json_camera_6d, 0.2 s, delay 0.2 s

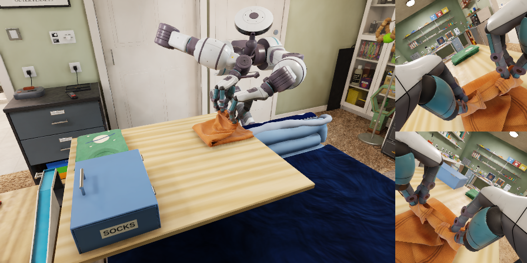R 115 -114 1181, -18 96 21, -75 0 -66, 0, tips 22 48 153, 36 62 154, 6 61 153. L 163 -58 1070, -32 84 43, 92 17 36, 0, tips 20 -45 154, 29 -62 155, 5 -62 153. Base. Camera 1407, -2 -89 -46
{"right": {"position": [0.115, -0.114, 1.181], "rotation": [0.636, 0.278, -0.720, -0.750, 0.001, -0.662], "gripper": 0.000, "thumb": [0.022, 0.048, 0.153], "index": [0.036, 0.062, 0.154], "middle": [0.006, 0.061, 0.153]}, "left": {"position": [0.163, -0.058, 1.070], "rotation": [-0.229, -0.512, 0.828, 0.919, 0.167, 0.357], "gripper": 0.000, "thumb": [0.020, -0.045, 0.154], "index": [0.029, -0.062, 0.155], "middle": [0.005, -0.062, 0.153]}, "base": [0.000, 0.000, 0.000]}

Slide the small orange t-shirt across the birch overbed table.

{"right": {"position": [0.118, -0.109, 1.184], "rotation": [0.634, 0.274, -0.723, -0.754, 0.013, -0.657], "gripper": 0.000, "thumb": [0.025, 0.075, 0.142], "index": [0.029, 0.046, 0.147], "middle": [0.006, 0.053, 0.150]}, "left": {"position": [0.167, -0.053, 1.074], "rotation": [-0.230, -0.509, 0.829, 0.924, 0.154, 0.350], "gripper": 0.000, "thumb": [0.025, -0.076, 0.141], "index": [0.029, -0.042, 0.146], "middle": [0.007, -0.056, 0.150]}, "base": [0.000, 0.000, 0.000]}
